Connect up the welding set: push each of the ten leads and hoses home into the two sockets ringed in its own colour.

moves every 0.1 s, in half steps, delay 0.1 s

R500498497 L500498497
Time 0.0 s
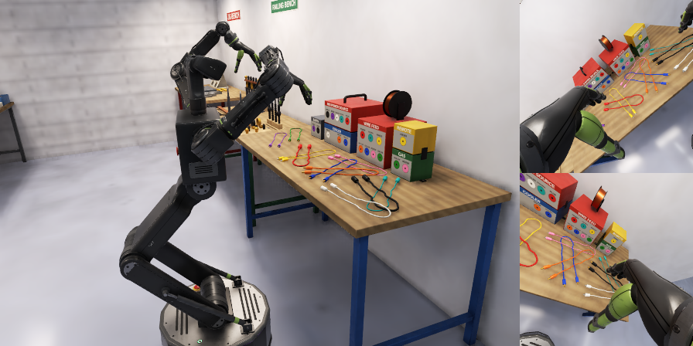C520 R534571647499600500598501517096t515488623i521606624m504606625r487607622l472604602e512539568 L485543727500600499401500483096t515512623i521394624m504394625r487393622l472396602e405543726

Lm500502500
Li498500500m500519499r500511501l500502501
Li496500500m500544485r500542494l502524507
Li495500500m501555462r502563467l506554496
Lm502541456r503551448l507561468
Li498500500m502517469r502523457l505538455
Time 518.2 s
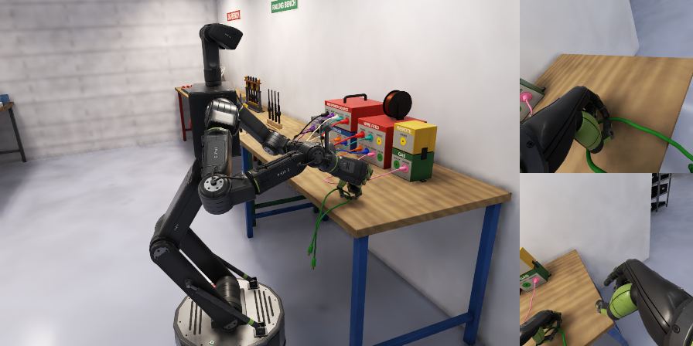C520 R574612535535562571590500456019t515523624i515571625m506543574r490540566l479539560e465603488 L583663596497599487403500525000t518465607i519449609m506455563r490457556l478458551e511620668

hold
hold
hold
Lt501492495i501506494m500500502r500501502l500501501
Lt500501500i499493498m500500506r500502506l501502505
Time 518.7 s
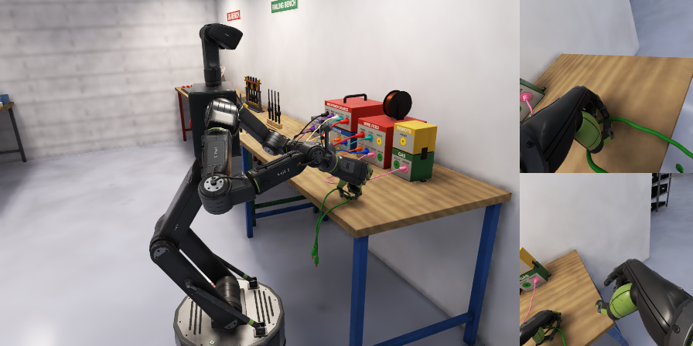C520 R574612535535562571590500456019t515523624i515571625m506543574r490540566l479539560e465603488 L583663596497599487403500525000t518465607i519449609m506455563r490457556l478458551e511620668

Lt499509500i498483499m500500507r500502505
Lt500512501i498482500m500501504r500502507l501502506
Lt499512501m500500502
Lt499508499m500501505r500500504
Li500499500r500500502l500500502
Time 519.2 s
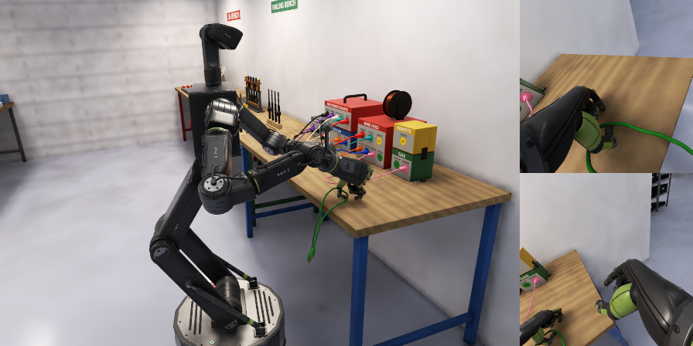C520 R574612535535562571590500456019t515523624i515571625m506543574r490540566l479539560e465603488 L584663596497599487403500525019t517477607i517430608m506456570r490460565l479461558e511620668

L499496502t500501499
L499486502
L497472500t500498500
L498450503t500497500
L498428503t500497500
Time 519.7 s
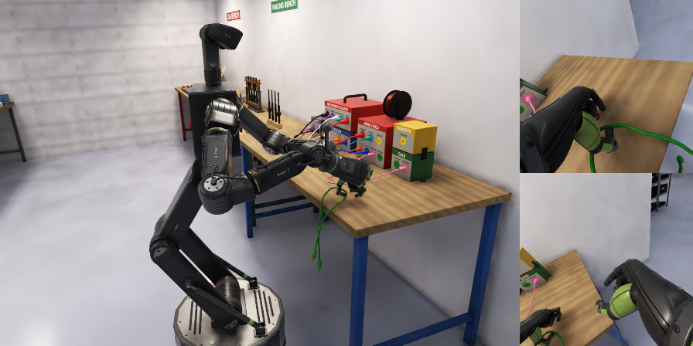C520 R574612535535562571590500456019t515523624i515571625m506543574r490540566l479539560e465603488 L583659596497599487403500525021t517479606i517430608m506457574r490460566l478461560e512620668

L499410502t500497500
L500406500e529466501
L500416500e527466500
L497434500e520472497
L496454499
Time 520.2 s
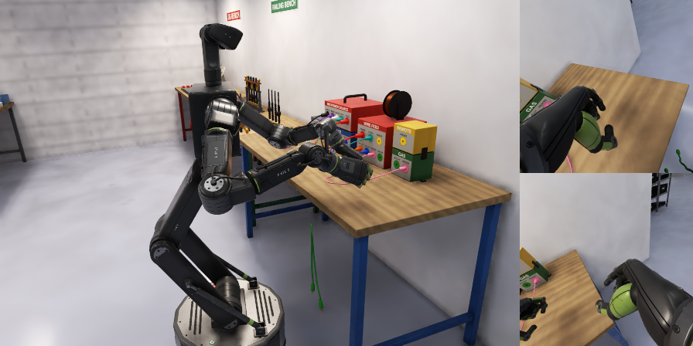C520 R574612535535562571590500456019t515523624i515571625m506543574r490540566l479539560e465603488 L584638596497599487403500525018t517476606i517430608m506457574r490460566l478461560e517613669

L496470502
L498484503
hold
hold
hold
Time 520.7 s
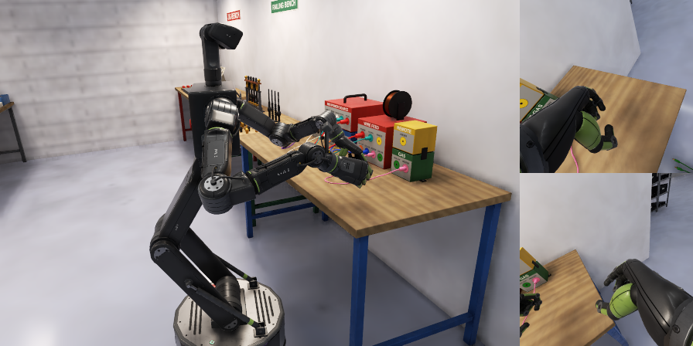C520 R574612535535562571590500456019t515523624i515571625m506543574r490540566l479539560e465603488 L583632596497599487403500525018t517476606i517430608m506457574r490460566l478461560e519610669

hold
Lt500500501i499499502
Lt501505509i498492511
Lt502518517i498479517
Lt499530515i499472513
Lt499528507i500478505
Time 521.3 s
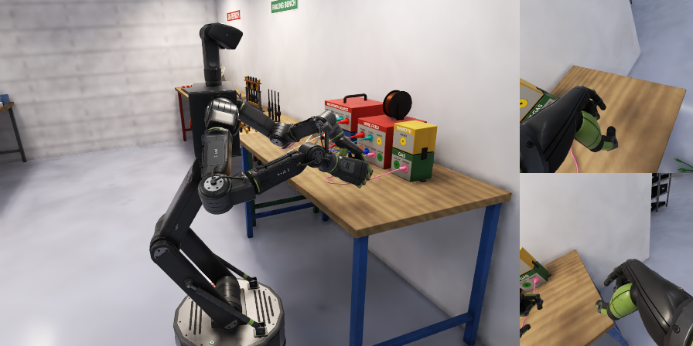C520 R574612535535562571590500456019t515523624i515571625m506543574r490540566l479539560e465603488 L583632596497599487403500525029t518482616i515420620m506457574r490460566l478461560e519610669

Lt498519500i501486499
Lt498509499
hold
hold
hold
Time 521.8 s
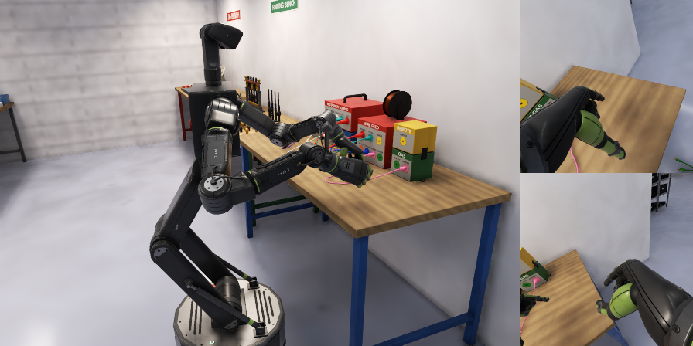C520 R574612535535562571590500456019t515523624i515571625m506543574r490540566l479539560e465603488 L583632596497599487403500525072t515513623i515394624m506457574r490460566l478461560e519610669

hold
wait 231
B499501502
B492503511
B481506526
B469509543
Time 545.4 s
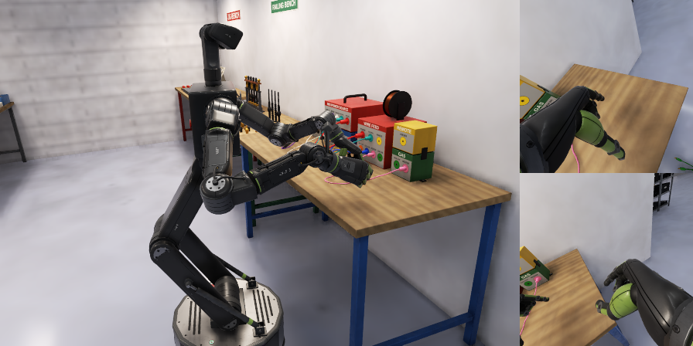C520 R575612538533562572591500458019t515523624i515571625m506543574r490540566l479539560e465603489 L582633599496599487403500523072t515512623i515394624m506457574r490460566l478461560e517610670

B460511556
B453513564
B451514568
B451513568
B455512563
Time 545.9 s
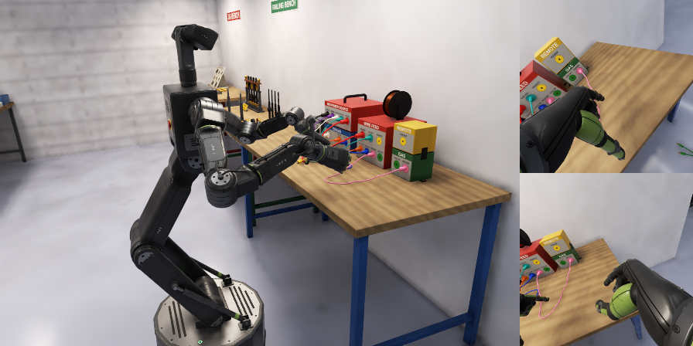C520 R562611572517562577598500479019t515523624i515571625m506543574r490540566l479539560e467603497 L556632633500599487400500501072t515512623i515394624m506457574r490460566l478461560e481610686

B461511554
B471508541
B482505526
B493502510
hold
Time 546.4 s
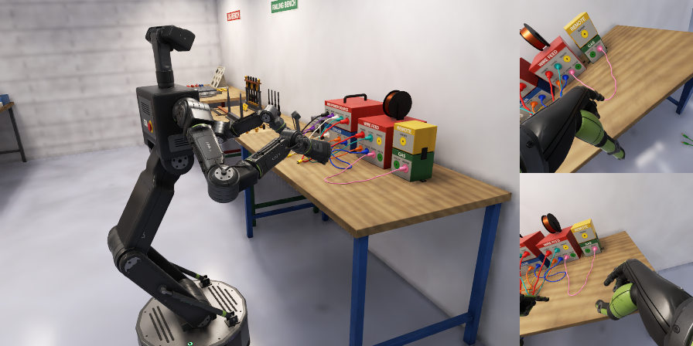C520 R550611592504561579600500495019t515523624i515571625m506543574r490540566l479539560e469602505 L534632651503599487401501485072t515512623i515394624m506457574r490460566l478461560e448610692

hold
hold
hold
hold
hold
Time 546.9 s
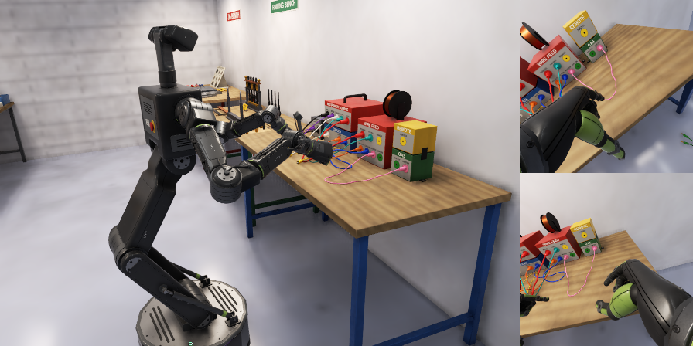C520 R551612592504562579600500495019t515523624i515571625m506543574r490540566l479539560e469603505 L536632651502599487401500485072t515512623i515394624m506457574r490460566l478461560e448610692

hold
hold
hold
hold
hold
Rt500499501i500502501
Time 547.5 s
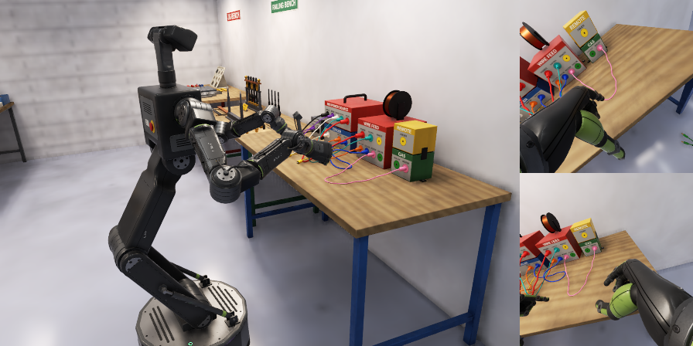C520 R551612592504562579600500495019t515523624i515571625m506543574r490540566l479539560e469603505 L536632651502599487401500485072t515512623i515394624m506457574r490460566l478461560e448610692

Rt500491502i499511502
Rt500478501i499523501
Rt500470499i500529498
Rt500474497i501523497
hold
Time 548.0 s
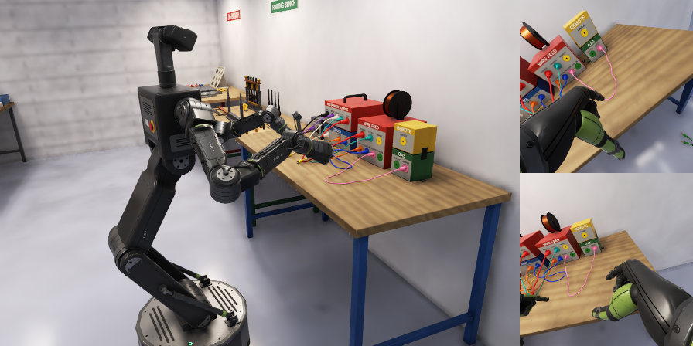C520 R551612592504562579600500495051t515503626i514594626m506544574r490540566l479539560e469603505 L535632651502599487401500485072t515512623i515394624m506457574r490460566l478461560e448610692

hold
hold
hold
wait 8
R492504494497508500500t500514501i499491501 L486494512497496500500t500488502i500514502
R486514485496518499500t500516500i499488501 L474490528494492498500t500486502i500517502
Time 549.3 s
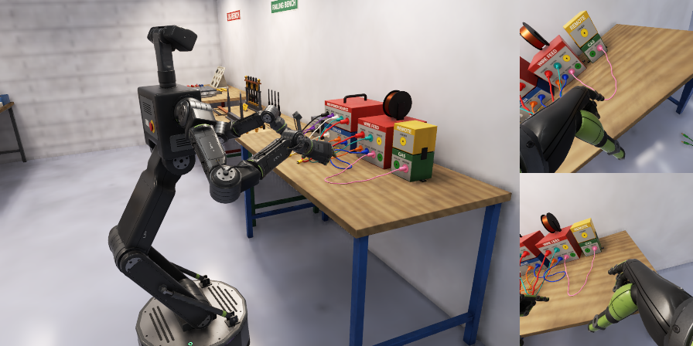C520 R551612592504562579600500495071t515488623i515604624m506544574r490540566l479539560e469603505 L535632651502599487401500485072t515512623i515394624m506457574r490460566l478461560e448610692

R477528471494532501500t500514497i500489500 L455482551488486496500t500486501i500515501
R470540460490546503500t500510491 L438474571484482495500i500511500
R464548451486556505500t501512484i500492489 L424470583481478496500i499510500
R462552447486560505500t501511486i501488482 L418470591479474495500i500511499
R464556444488562506500t501512491i501490484 L415470594478474493500t500499498i500511500
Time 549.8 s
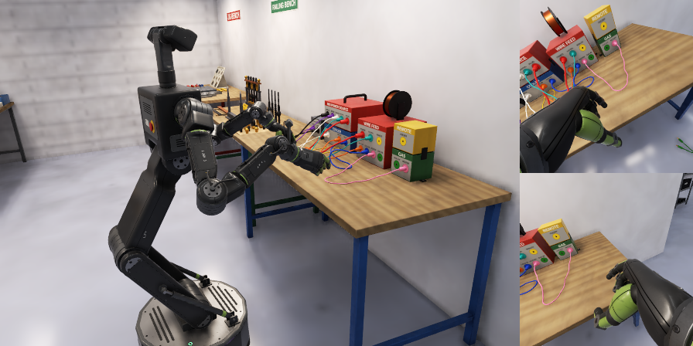C520 R547621582528567568593500462040t516511615i515587623m506544574r490540566l479539560e456616510 L523627665508597476404501471043t515495626i515417626m506457574r490460566l478461560e435616703

R464556444488562509500t501510497i502491492e452554554 L418468594479474492500t500492499i500505500
R463558445489562512500t501512499i501490498e461546553 L418470594480474490500t500489500i500505500
R460562446489560512500i501488500e464540553 L419474597480474490500t500488500i500504500
R456568445490554513500i500495500e461532546 L420476598480474490500t500489500
R450574443491548516500i501495500e457522538 L422478599481472489500t500499500i500503500
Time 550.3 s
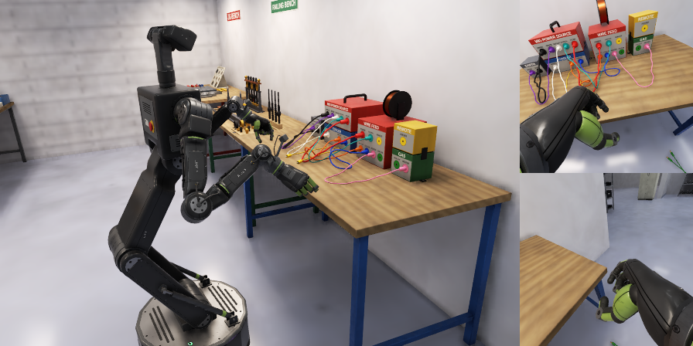C520 R539637566553576537557500418014t517528607i517569608m506544574r490540566l479539560e442630524 L501620690524589461414501448028t515485624i515428625m506457574r490460566l478461560e409622716

R444580441491540518500t500498498i501493497m500500499r500500499l500500499e451510526 L424480600482472487500t500493499i501510498m500500498r500500498l501500498
R441582442493530520500t500497500i500497500m500500501r500500501l500501500e446500512 L426482600483474485500t500499500i500502500m500499500r501500500l501500500
R437586444493520520500t500500499i500498499m500500501r499500500e441488499 L428486601482472484500t500491499i500506499m500500499r500500499l500500499
R435588447493510520500t501512496i502490495m500500498r500501498l500500498e440478488 L431488601483472483500t500498501i499495501m500500501r500500501l500500501
R431588449493500520500t500502501i500501501m500501500r500501500l500499500e438470479 L434488600486472482500t499499500
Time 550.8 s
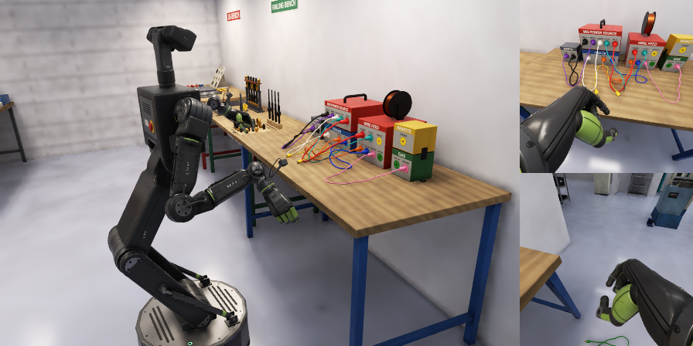C520 R524659549549586514528500404010t517528606i518563607m506543574r490540566l479539560e427631529 L482614718546577456431500428018t515478624i516434625m506456573r490460565l479461559e379621720

R430588451495494521500t501505499i501496499m500500499r500500499l500500499e442464474 L437490595487474483500
R430588453495490521500t500495502i499506503m500500502r500500502l500500501e450460473 L445492581489478484500t500501500
R430588456493488520500t500497501e458462476 L458494564492482487500
R429590458493486520500m500500501r500500501e466468482 L472496544496486492500
R430590461494486518500e473474485 L485498527498492496500
